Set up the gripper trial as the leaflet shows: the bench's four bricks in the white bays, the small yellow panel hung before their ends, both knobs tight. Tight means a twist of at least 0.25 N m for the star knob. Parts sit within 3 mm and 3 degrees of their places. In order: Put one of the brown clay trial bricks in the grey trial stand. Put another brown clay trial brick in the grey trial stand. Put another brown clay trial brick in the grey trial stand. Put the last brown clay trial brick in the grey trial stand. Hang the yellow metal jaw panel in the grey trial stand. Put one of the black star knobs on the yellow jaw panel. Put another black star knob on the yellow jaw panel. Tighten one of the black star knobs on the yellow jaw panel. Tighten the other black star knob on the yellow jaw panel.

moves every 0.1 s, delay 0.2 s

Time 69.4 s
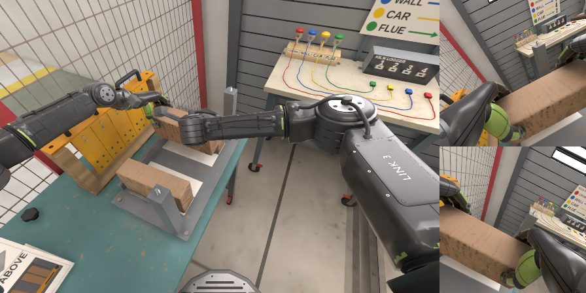C550 R485621366486595528542480588061t515510624i521586625m504586625r487586622l471587610e554562311 L450622382533594505455520413061t516493625i520417626m503417626r487417622l472417610e392571290 E500550

R501519494504500498500e488516496 L499518497505499498500e507518499
R501506495e492508498 L499505498e505510501
Re495502499 Le504504502
Rr500495500 Lt502460492i500518497r501505499l500501500
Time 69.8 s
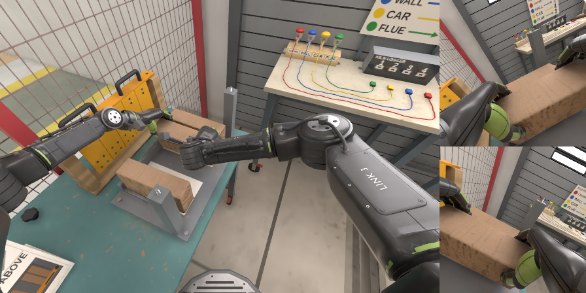C550 R484636365489594534542474587061t516510625i521586625m504586625r487586622l471587610e550571309 L449637382536593510456526414061t516493625i520417626m503418626r487417622l472417610e394580287 E500550

R502491497
hold
hold
R500493499502499500500 L498491500502498500500
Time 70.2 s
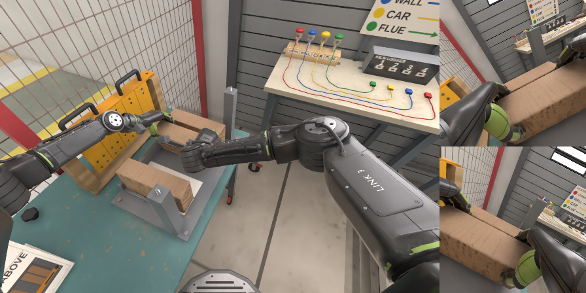C550 R484637365489593534542473587061t516510625i521585625m504586625r487585622l471587610e549572309 L449638382536593511456527414061t516494625i521418626m503418626r487418622l472417610e394581287 E500550

R499495501503499499500 L497493502503498499500
R498496503504499499500 L495494503504498499500
R497497504504499499500 L495495504504497499500
R498498502503499500500e494511497 L496495503
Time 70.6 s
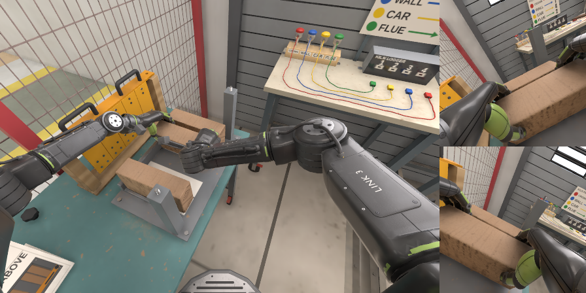C550 R484638366489593536540471587061t516509625i521585625m503585625r487585622l471587610e549572309 L448639383536593512457528414061t516494625i521418626m503418626r488418622l472417610e394582287 E500550

R500498500502499500500e498513496 L497496501503498500500
R501498498 L499497500
R501498497 L499497499
R500498497e497511497 L498496499501499499500
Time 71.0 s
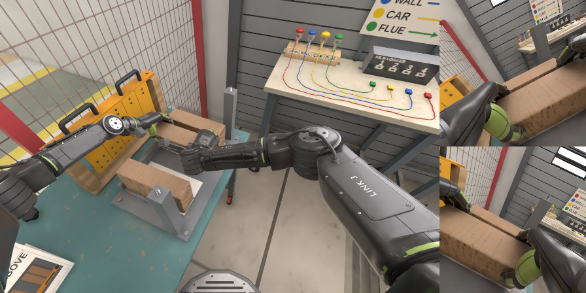C550 R483641368489592538539469587061t516509625i521585625m503585625r487585622l471587610e547577308 L447642384536592516458531415061t516494625i521418626m504418626r488418622l473417610e395585287 E500550

R500497497 L498496499
hold
hold
hold
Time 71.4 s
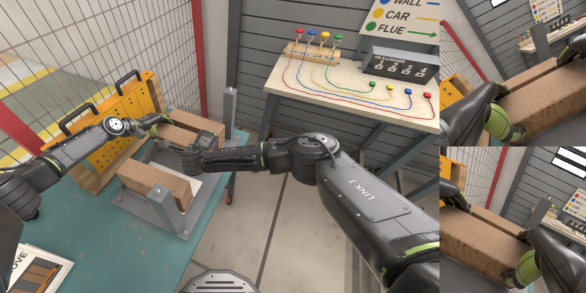C550 R482642369488592538539469587061t516510625i521586625m503586625r487585622l471587610e547580307 L447643385536592516458531415061t516494625i521418626m504418626r488418622l473417610e396586288 E500550

R500502498t501521498i500490500m500494500r500497500l501500500 L499502499t500479498i500509499m500505499r500502500
R500503498t500499500i500499500m500499500r500499500l500499500e498509496 L499503499t499500500i499500500m500500501r500500501l499500500
Rt500498500i500502500m500502500r500502500l500501500e498511496 Lt500502500i500498500m500498500r500498500l500499500
R500504498t500496500i500504500m500504500r500504500l500504499 L499504499t500504500i500496500m500496500r500496500l500495500
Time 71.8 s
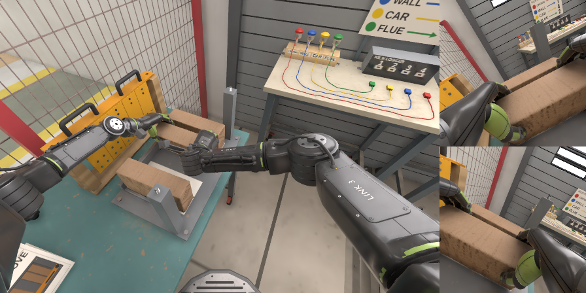C550 R482642370489592539539468587062t516509625i521587626m503586626r487586622l471588610e547580308 L447643386537592517459532415062t516494625i521417626m504417626r488417622l473417609e396587289 E500550

Rt500488499i500509500m500509500r500509500l500508497 L500505497t499506500i500491500m500491499r500491499l500492499
R499502495500500500500t500492500i500508500m501509500r501509500l501507497 Lt499504500i500492500m500492499r500491499l500493499
R499499495t500497500m501509499r501505500l502506497 L501499496t499500500i500494500r500494499l500496499
R499496496i501500500m501508498r500498500l503506497 L501496497m500499500r500499500l500498499
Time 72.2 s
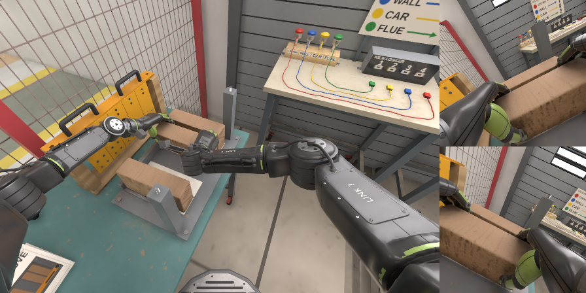C550 R482643370489591539539468586078t516501624i520597625m503591626r487593622l470593608e547583306 L446644386537591517459532415076t516500625i521409626m504410626r488410622l472410609e397587289 E500550

R500492497t499503500i501497501m501507499r500496500l503506497 L501492498t500497500m500501500
R500490498i501496501m501507499 L502489498t500498500
R500489498i500495501l503503498 L502488498i500501500e497491503
R500490497i500495500r500498500 L501488498i500502500r500501500l501502501
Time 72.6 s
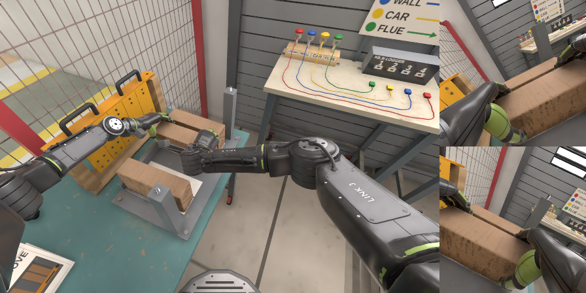C550 R482641370488592539540469586082t515501624i521601625m504595625r487594622l471599605e547582307 L446642386536592517459532414078t515499625i521405625m504408625r488408621l472407608e396587288 E500550

R501490497i500496500m499502500r500497500l501498501 L501487498i500503499m501502500l501502501
R501489497r500496499l500496502 L501487498m501503500l501500500
R502490499m499497501l499496502 L502488500i500503500r500502500l500499500
R502491502m500492501r501494500l499496502 L503490503
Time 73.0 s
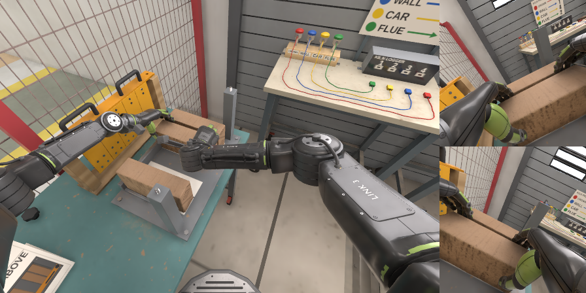C550 R482637370489592539539468586081t515502624i521597625m504600625r487594622l474598606e549580307 L447638386536592517459532414076t515498625i521407625m504407625r488407621l473408608e394583288 E500550

R504494505i500497500m500492500r501498500l499498501 L504492506
R505495507i500496500r500501500 L505493507m500499500r500499500
R506491507m500498500r500502500 L505488507r500499500
R505483505 L503479504
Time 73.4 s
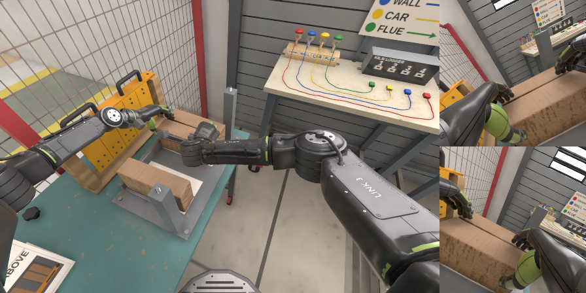C550 R483634373489592539539468587075t515502624i521592625m504592625r488591621l472594608e550578309 L448634389536592517459532414074t515498625i521409625m505409625r488409621l473407608e396581291 E500550

R500471496 L499467493
R495461486 L494458482
R491456478e499480506 L492454476e473472484
R491455476e497477506 L493454473499499500500
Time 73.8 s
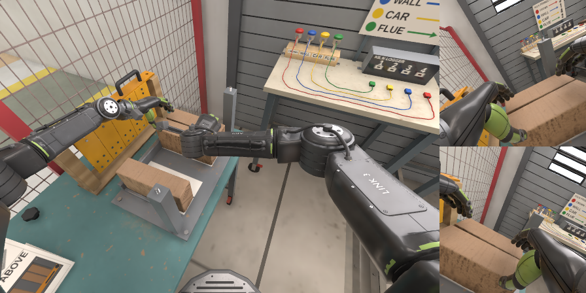C550 R483625372488592538539469587074t515502624i521591625m504591625r488592621l472594608e551575309 L447624388536592517459532414074t515498625i521409625m504409625r488408621l473407608e393577291 E500550

R497454476497497501500 L497455470496496501500
R505456477493494502500 L504458468493493501500
R513458479490491502500 L510460466490490502500
R518461480488489503500e531480500 L513462465487488503500
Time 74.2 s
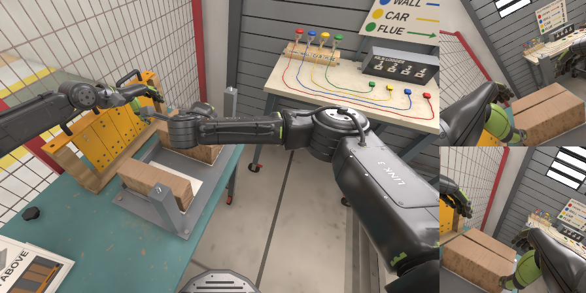C550 R481606362487592536536471589074t515502624i521591625m504591625r488592621l472594608e554566312 L445605377534593516463529412074t515498625i521409625m504409625r488408621l473407608e382564283 E500550

R519463481487488503500e534480498 L513463465487487503500
R518465482487488503500e528481497 L513465466487487502500
R515470484489490503500 L510471470489489502500
R511476488492492502500 L508477477491492502500
